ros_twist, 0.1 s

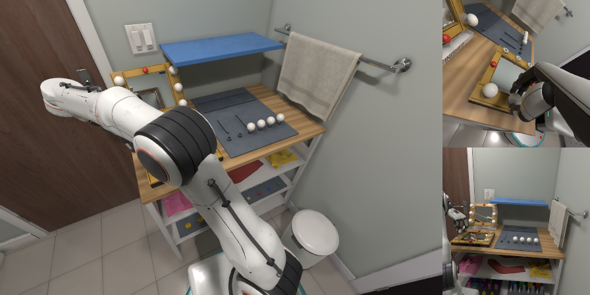R 574 239 85, 0 0 -100, -5 -100 0, 28, tips 18 42 175, 35 89 177, 9 93 177, -14 61 79, -31 60 72. Base. Head -20 45. Camera 19 131 584, 67 -24 -71, -34 -94 0

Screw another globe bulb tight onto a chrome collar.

twist: {linear: {x: 0.000, y: 0.000, z: 0.000}, angular: {x: 0.00, y: 0.00, z: 0.00}}
gripper: {position: 0.016}
thumb: {thumb_x: -0.028, thumb_y: -0.061, thumb_z: 0.010}
index: {index_x: 0.010, index_y: 0.021, index_z: 0.005}
middle: {middle_x: 0.000, middle_y: 0.030, middle_z: 0.010}
ring: {ring_x: 0.000, ring_y: 0.000, ring_z: 0.000}
little: {little_x: 0.000, little_y: 0.000, little_z: 0.000}
cmd_vel: {linear: {x: 0.000, y: 0.000}, angular: {z: 0.00}}
head: {pan: 0.00, tilt: 0.00}
